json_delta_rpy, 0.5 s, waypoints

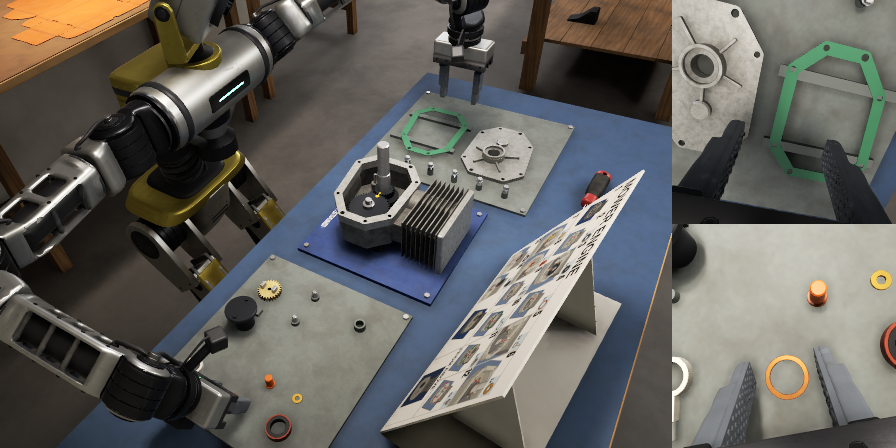R 376 -428 841, 2 50 -87, 100 -5 0, 46. L 447 331 955, -1 0 -100, -100 5 0, 60. Base. Camera 770 -687 1577, -40 61 -68, 87 49 -7

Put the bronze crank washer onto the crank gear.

{"right": {"position": {"x": 0.2, "y": 0.0, "z": -0.8}, "rotation": {"roll": -0.1, "pitch": 0.1, "yaw": 0.0}, "grip": 0.23}, "left": {"position": {"x": 0.0, "y": 0.1, "z": 0.0}}, "base": {"forward": -0.7, "left": 0.1, "turn_left": 0.0}}
